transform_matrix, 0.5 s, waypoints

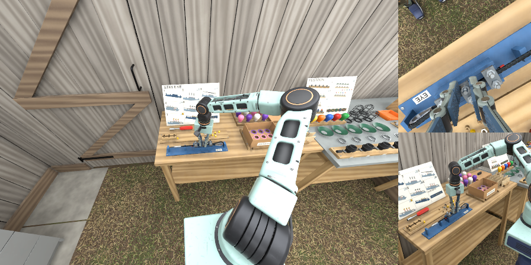R 511 41 80, 1 1 -100, 32 95 1, 18. Base. Camera 0 126 725, 68 -8 -73, -12 -99 0
matrix: -0.948 0.317 0.007 0.511 0.318 0.948 0.005 0.041 -0.005 0.007 -1.000 0.080; gripper: 0.018
base: 0.000 0.000 0.000

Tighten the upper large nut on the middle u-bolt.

matrix: -0.902 -0.432 0.007 0.512 -0.432 0.902 0.002 0.036 -0.007 -0.001 -1.000 0.081; gripper: 0.000
